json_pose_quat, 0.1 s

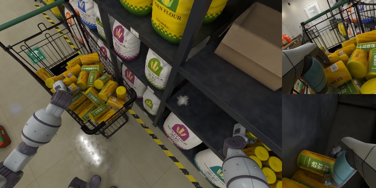R 807 -750 806, 32 -86 -39, 93 36 -3, 51, tips 21 22 153, 29 93 155, 6 93 154. L 559 411 799, 21 17 -96, -29 -93 -23, 81, tips 21 -8 153, 30 -109 155, 6 -109 155. Base. Camera 349 -226 1675, 42 19 -89, 44 -90 2
{"right": {"position": [0.807, -0.750, 0.806], "rotation": [0.447, 0.467, 0.692, -0.321], "gripper": 0.051, "thumb": [0.021, 0.022, 0.153], "index": [0.029, 0.093, 0.155], "middle": [0.006, 0.093, 0.154]}, "left": {"position": [0.559, 0.411, 0.799], "rotation": [0.102, -0.978, 0.160, -0.091], "gripper": 0.081, "thumb": [0.021, -0.008, 0.153], "index": [0.030, -0.109, 0.155], "middle": [0.006, -0.109, 0.155]}, "base": [0.000, 0.000, 0.000]}

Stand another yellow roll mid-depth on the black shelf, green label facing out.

{"right": {"position": [0.807, -0.749, 0.804], "gripper": 0.035, "thumb": [0.024, 0.046, 0.148], "index": [0.030, 0.078, 0.151], "middle": [0.007, 0.085, 0.153]}, "left": {"position": [0.560, 0.412, 0.794], "rotation": [0.103, -0.978, 0.155, -0.095], "gripper": 0.083, "thumb": [0.021, -0.006, 0.153], "index": [0.030, -0.110, 0.155], "middle": [0.006, -0.110, 0.155]}}
